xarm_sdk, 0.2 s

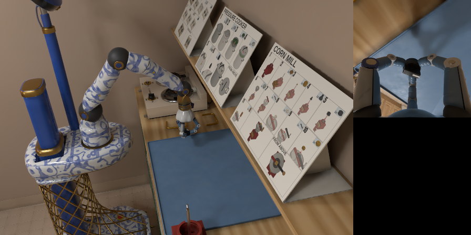R 499 -81 61, 0 0 -100, 46 -89 0, 29, tips 0 -23 132, 20 10 132, -18 12 132. Base. Camera 263 -1512 1034, 11 85 -52, 98 -18 -8
arm.set_servo_cartesian([499.3, -80.5, 61.4, 179.9, 0.0, 27.7])
arm.set_gripper_position(173)
arm.move_thumb(0.0, -23.1, 132.2)
arm.move_index(19.7, 10.5, 132.2)
arm.move_middle(-18.5, 11.8, 131.8)
base.move(0.0, 0.0, 0.0)

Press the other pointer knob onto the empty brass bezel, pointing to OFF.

arm.set_servo_cartesian([489.0, -26.2, 71.0, 180.4, 0.1, 33.2])
arm.set_gripper_position(85)
arm.move_thumb(0.0, 3.3, 110.7)
arm.move_index(-15.3, -7.5, 93.2)
arm.move_middle(13.8, -8.8, 94.8)
base.move(0.0, -0.2, 0.0)
